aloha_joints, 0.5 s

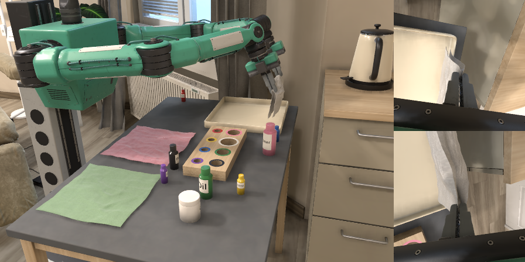R joints 94 -5 -88 50 -109 80 -34, 788 97 959, 42 0 -91, 91 1 42, 3. L joints 88 41 -77 77 71 -80 -55, 786 301 961, 41 0 -91, 91 0 41, 3. Torso joints 537. Base. Camera 917 -1161 1355, -29 87 -41, 95 30 -4
[1.528, 0.708, -1.345, 1.338, 1.246, -1.401, -0.954, 0.03, 1.640, -0.089, -1.531, 0.865, -1.898, 1.391, -0.599, 0.03, 0.537, 0.000, 0.000, 0.000]

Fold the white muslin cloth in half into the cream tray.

[1.528, 0.701, -1.344, 1.324, 1.241, -1.394, -0.963, 0.02, 1.640, -0.094, -1.536, 0.850, -1.907, 1.378, -0.607, 0.00, 0.537, 0.000, 0.000, 0.000]
